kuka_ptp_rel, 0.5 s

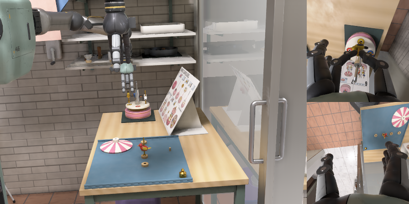R joints 138 30 -119 112 -72 36 77, 474 -152 443, 0 0 -100, 0 100 0, 126, tips 0 -75 145, 23 74 147, 0 74 147, -23 74 147. L joints 91 75 -111 59 -74 17 -11, 435 664 172, 1 -12 -99, -7 99 -12, 1, tips 0 11 144, 23 -78 145, 0 -8 146, -23 -78 145. Torso joints 872. Base. Camera 570 -1144 591, 0 96 -27, 100 -1 -4

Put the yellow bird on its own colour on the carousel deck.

L: PTP_REL {A1 -0.30, A2 -0.16, A3 0.06, A4 0.45, A5 0.78, A6 -1.05, A7 0.74}
L: GRIP(0.0)
